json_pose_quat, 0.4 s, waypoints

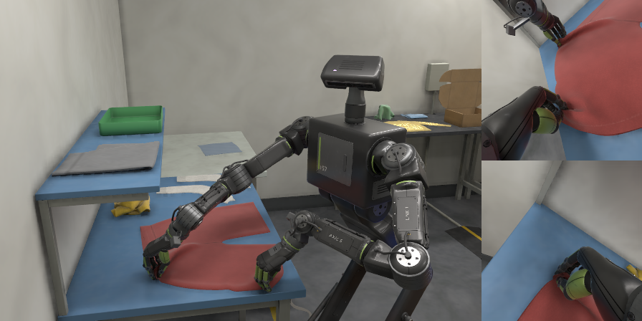R 674 -134 835, 1 -2 -100, 81 -59 2, 0, tips 14 44 121, 22 55 126, 5 56 126, -13 49 122, -28 50 109. L 407 83 836, 0 0 -100, -93 36 -1, 0, tips 14 -58 116, 26 -59 125, 3 -54 123, -12 -53 122, -28 -55 109. Base. Camera 1010 967 1574, -48 -82 -31, -86 51 -1
{"right": {"position": [0.674, -0.134, 0.835], "rotation": [0.012, 0.891, 0.454, 0.000], "gripper": 0.000, "thumb": [0.014, 0.044, 0.121], "index": [0.022, 0.055, 0.126], "middle": [0.005, 0.056, 0.126], "ring": [-0.013, 0.049, 0.122], "little": [-0.028, 0.050, 0.109]}, "left": {"position": [0.407, 0.083, 0.836], "rotation": [0.000, -0.565, 0.825, -0.003], "gripper": 0.000, "thumb": [0.014, -0.058, 0.116], "index": [0.026, -0.059, 0.125], "middle": [0.003, -0.054, 0.123], "ring": [-0.012, -0.053, 0.122], "little": [-0.028, -0.055, 0.109]}, "base": [0.000, 0.000, 0.000]}

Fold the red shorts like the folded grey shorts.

{"right": {"position": [0.674, -0.137, 0.856], "rotation": [0.014, 0.891, 0.453, 0.002], "thumb": [0.020, 0.076, 0.101], "index": [0.019, 0.029, 0.113], "middle": [0.005, 0.041, 0.118], "ring": [-0.012, 0.047, 0.121], "little": [-0.027, 0.049, 0.109]}, "left": {"position": [0.403, 0.074, 0.867], "rotation": [0.000, -0.565, 0.825, -0.002], "thumb": [0.020, -0.078, 0.103], "index": [0.019, -0.036, 0.114], "middle": [0.004, -0.047, 0.120]}, "base": [0.000, 0.000, 0.001]}
